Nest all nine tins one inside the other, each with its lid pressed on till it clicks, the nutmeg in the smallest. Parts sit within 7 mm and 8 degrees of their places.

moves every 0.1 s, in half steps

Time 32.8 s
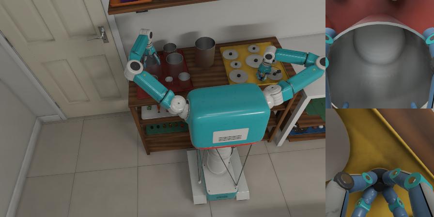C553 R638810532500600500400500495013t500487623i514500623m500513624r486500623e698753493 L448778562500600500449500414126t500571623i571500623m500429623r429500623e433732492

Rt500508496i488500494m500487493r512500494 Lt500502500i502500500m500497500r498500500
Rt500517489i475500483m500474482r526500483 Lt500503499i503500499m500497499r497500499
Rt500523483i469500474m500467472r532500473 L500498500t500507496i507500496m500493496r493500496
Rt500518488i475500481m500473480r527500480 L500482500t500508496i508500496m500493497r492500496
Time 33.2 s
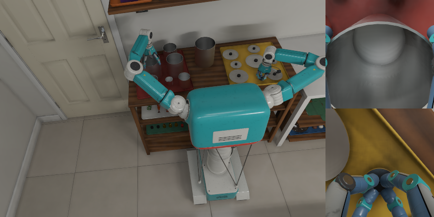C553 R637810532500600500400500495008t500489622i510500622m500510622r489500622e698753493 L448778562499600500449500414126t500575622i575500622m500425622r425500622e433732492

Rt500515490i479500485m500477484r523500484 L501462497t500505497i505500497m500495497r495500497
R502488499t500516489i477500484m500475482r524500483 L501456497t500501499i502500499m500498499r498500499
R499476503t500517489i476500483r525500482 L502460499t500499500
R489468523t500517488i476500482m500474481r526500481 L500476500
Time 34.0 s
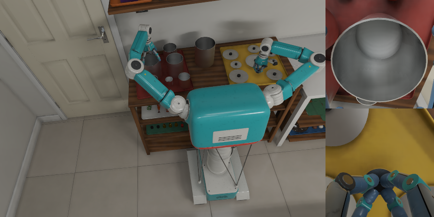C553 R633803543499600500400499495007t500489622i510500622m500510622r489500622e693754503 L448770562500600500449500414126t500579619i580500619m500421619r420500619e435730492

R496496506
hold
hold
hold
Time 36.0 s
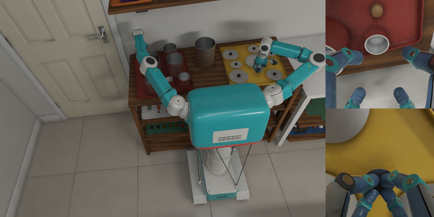C553 R633802544500600500400500495007t500489622i510500622m500510622r489500622e693754503 L428793604493595531422514439063t500542623i535500623m500465623r465500623e451750518

L501528497t500497499i495500499m500505499r505500499
L501508497t500486497i478500493m500522493r522500493
L499498498t500497500i498500500m500502500r502500500
Lt500485496i484500494m500516494r516500494
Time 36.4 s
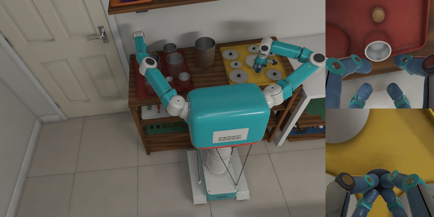C553 R633802544499600500400499495007t500489622i510500622m500510622r489500622e693754503 L428795604493595531422514439042t500532622i523500621m500476621r477500621e450751518

Lt500501501i511500503m500489503r489500503
L499498498498500501500t500502501m500491502
L498514496496500500500
L497532495495500498500
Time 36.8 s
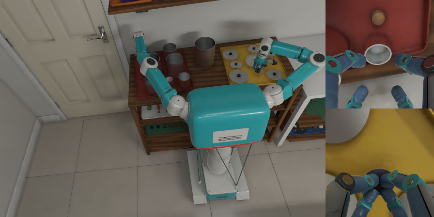C553 R633802544499600500400499495007t500489622i510500622m500510622r489500622e693754503 L428798604493596529422513439050t500532623i531500623m500469623r469500623e451753519

L497546495496500497500
L498550496
L498542496
L499528498
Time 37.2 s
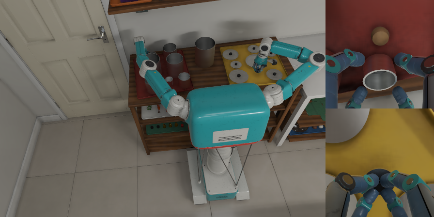C553 R633802544499600500400499495007t500489622i510500622m500510622r489500622e693754503 L427807603494596528422513439051t500532623i533500623m500468623r467500623e449757518

L499512498500500500500
L501502497
Rt500519487i475500482r527500479
hold
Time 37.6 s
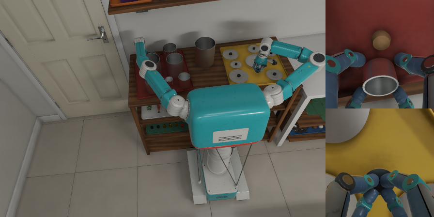C553 R633802544499600500400499495007t500489622i510500622m500510622r489500622e693754503 L427809603494596528422513439051t500532623i532500623m500468623r467500623e448758518

Lt500496500i497500500m500504500r504500500
Lt500488500i489500500m500511500r512500500
L500500500t500488500m500511500
Lt500492500
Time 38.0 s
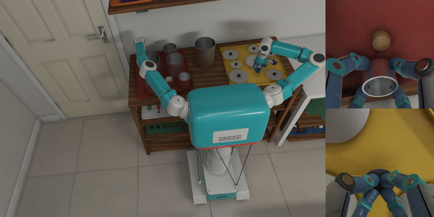C553 R633802544499600500400499495007t500489622i510500622m500510622r489500622e693754503 L427809603494596528422513438037t500524624i526500623m500474624r474500624e449758519

Lt500492496i487500495m500514495r514500494
Lt500479488i470500482m500531482r531500481
L499496498t500469477i458500466m500543465r543500465
L499484498
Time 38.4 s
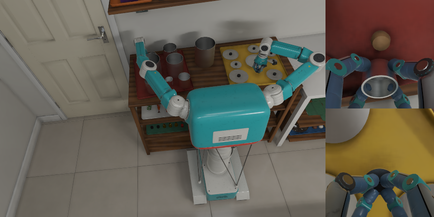C553 R633802544500600500400500495007t500489622i510500622m500510622r489500622e693754503 L427809603494596527422513438033t500522622i524500622m500476622r477500622e449758519

L500464500t500470479m500541467r541500468
L502434499503500501500
L503408496504500503500t500471480
L506394495505500502500
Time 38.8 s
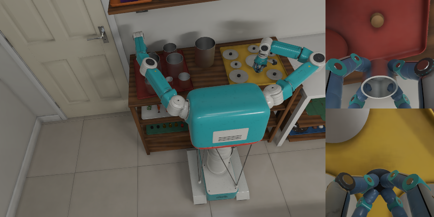C553 R633802544500600500400500495007t500489622i510500622m500510622r489500622e693754503 L427797603494596529422513439033t500522622i523500622m500476622r477500622e450753518

L516394492
L537404485499500498500e512446488
L560420476495500498500e504440480
L573442468495500498500
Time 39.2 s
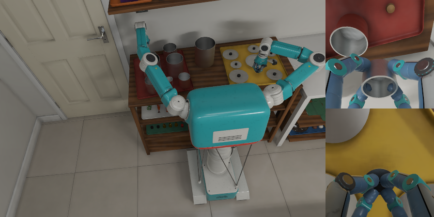C553 R633802544500600500400500495007t500489622i510500622m500510622r489500622e693754503 L435777600494596529422514439033t500522622i523500622m500476622r477500622e452741516

L580464464
L588480461
L597488461500500500500
L600492459e493470475
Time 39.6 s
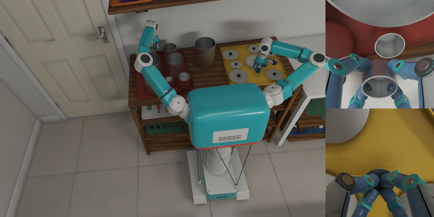C553 R633802544500600500400500495007t500489622i510500622m500510622r489500622e693754503 L457772591494596528422513439033t500522622i523500622m500476622r477500622e447733507

L600492459e502470481
L599492458e507474488
L599494458e512476492
L599494458e519478498
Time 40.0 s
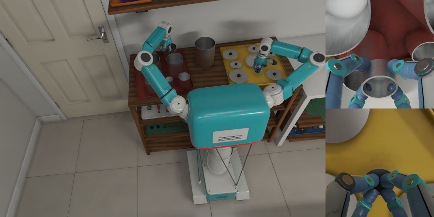C553 R633802544500600500400500495007t500489622i510500622m500510622r489500622e693754503 L479771582494596528422513439033t500522622i523500622m500476622r477500622e448727504

L599492458e525478501
L600492459e529478506
L600492459e535476508
Ri476499483m500472479 L601494457e540478510
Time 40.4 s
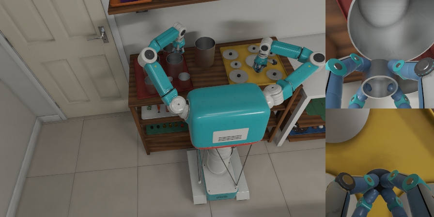C553 R633802544500600500400500495007t500489622i510500622m500510622r489500622e693754503 L500770573494596528422513439033t500522622i523500622m500476622r477500622e454721505

L599494458e545480512
L598494460e552478511
L600494459
L599496458
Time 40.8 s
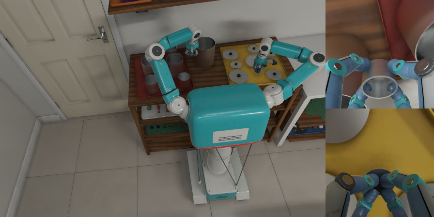C553 R633802544500600500400500495007t500489622i510500622m500510622r489500622e693754504 L522769564494596527422513439033t500522622i523500622m500476622r477500622e465717507

L599498458
L600496459e570484507
L600496459e575484504
L598500460e575488504
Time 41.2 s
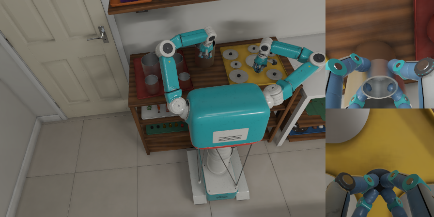C553 R633802544500600500400500495007t500489622i510500622m500510622r489500622e693754504 L544770555494596527422513439033t500522622i523500622m500476622r477500622e480713508

L598508458e578494505
L594522460e578502505
L589538463e576510506
L574558470e567518511
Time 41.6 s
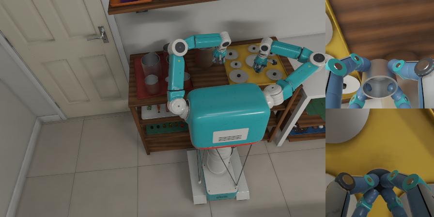C553 R633802544500600500400500495007t500489622i510500622m500510622r489500622e693754504 L564776547494596527422513439033t500522622i523500622m500476622r477500622e497714509

L559578475e555526514
L534592484e540532519
L514600491e526536523
L503598496e516538525
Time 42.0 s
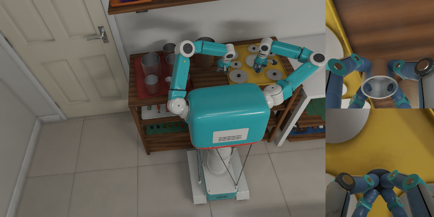C553 R633802544500600500400500495007t500489622i510500622m500510622r489500622e693754503 L570797544494596527422513439033t500522622i523500622m500476622r477500622e507720513

L499592498e517538523
L499570498e516528515
L498542496
L498518496
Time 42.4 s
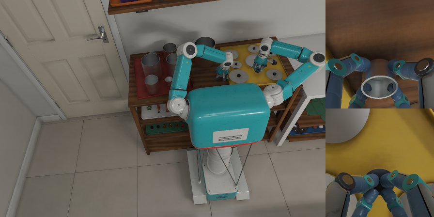C553 R633802544499600500400499495007t500489622i510500622m500510622r489500622e693754503 L570810544494596527422513439033t500522622i523500622m500476622r477500622e510726516

hold
Lt500472481m501541466r540500469
L499502498
Lt500474484i462500472m501539471r538500473
Lt500487494i480500491m500521490r520500491
L499500498t500501500i500500501m500500501r500500501
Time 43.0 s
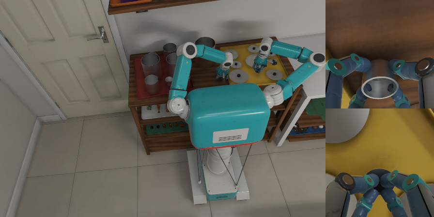C553 R633802544500600500400500495007t500489622i510500622m500510622r489500622e693754503 L570811544495596527422513439033t500522621i523500622m500476622r477500622e510726517

Lt500502500i501500500m500499500r499500500
Lt500503500i502500500m500498500r498500500
Lt500503500i503500500m500497499r498500499
L499498498t500508501i509500501m500492500r492500500
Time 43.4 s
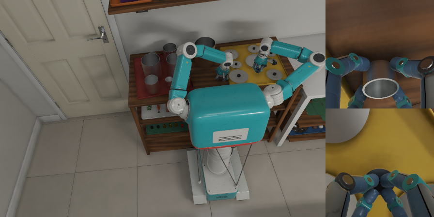C553 R633802544499600500400499495007t500489622i510500622m500510622r489500622e693754503 L570811544495596527422513439041t500526622i525500622m500473622r472500623e510727517

L499484498t500508501i511500501m500492500r491500500
L501464497i513500502
L502454499i508500501r497500500
L500456500t500502500i502500500
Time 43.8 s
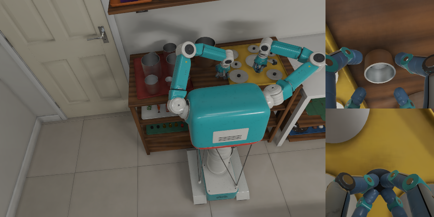C553 R633802544499600500400499495007t500489622i510500622m500510622r489500622e693754503 L570804544494596527422513439055t500534623i537500623m500465623r465500623e509724516

L500468500i499500500
Ri476499484r528499479 Li498500500
hold
hold
hold
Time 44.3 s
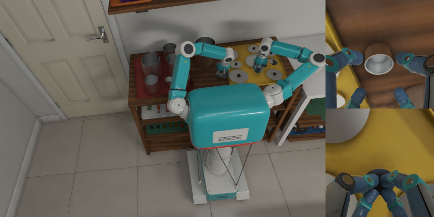C553 R633802544499600500400500495007t500489622i510500622m500510622r489500622e693754503 L570802544494596527422513439056t500535623i535500623m500465623r465500623e508723515

L499468498t500499500i498500500m500501500r502500500
L499434498t500491500i490500500m500509500r510500500e490474483
L494410501t500489500i488500500m500511500r512500500e484464476
L486402504t500490500m500511500r511500500
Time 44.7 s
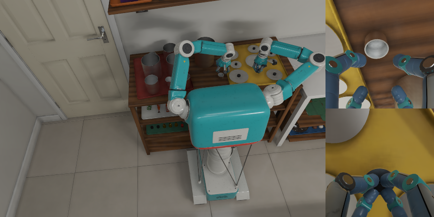C553 R633802544499600500400499495007t500489622i510500622m500510622r489500622e693754504 L569790544494596527422513439044t500528623i528500623m500471623r471500623e506718512

Ri476499484r527499479 L461408512498506501500t500492498i487500496m500512497r512500496
L436422519496512502500t500498500i497500500m500502500r503500500
L419440525495514503500t500494498i490500496m500509497r510500496
L409454527495514503500t500484492i478500488m500522488r522500488e420492494
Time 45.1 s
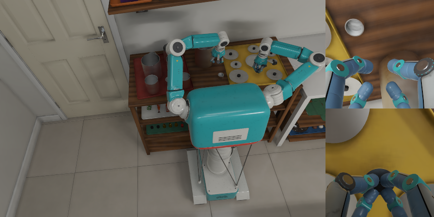C553 R633802544499600500400499495007t500489622i510500622m500510622r489500622e693754503 L557773548496597525418511444029t500521622i520500622m500479622r480500622e492714510

L403468528495516503500t500497500i495500499m500505499r505500499e419498492
L399480530497516504500t500506503i509500504m500493504r491500504e417506493
L397490531497516504500e420514494
L399492530495514503500e425518491
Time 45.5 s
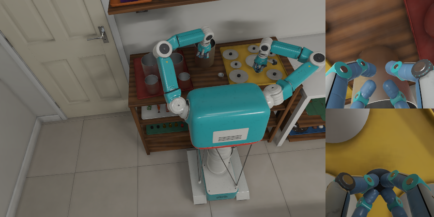C553 R633802544499600500400499495007t500489622i510500622m500510622r489500622e693754503 L536769555497597523411508454025t500520622i518500622m500482622r482500622e474715509

L399492530495514503500e429520489
L399492530497516504500e434520487
L399492530497516504500e440520486
L399492530495514503500e448522487
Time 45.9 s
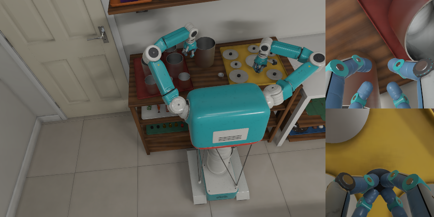C553 R633802544499600500400499495007t500489622i510500622m500510622r489500622e693754503 L513768562497598520407505464031t500523623i522500623m500478623r478500623e459720506

L398492533495514503500e452522487
L397492531497516504500e457522489
L399492530497516504500e464520488
L399494530495514503500e472520491
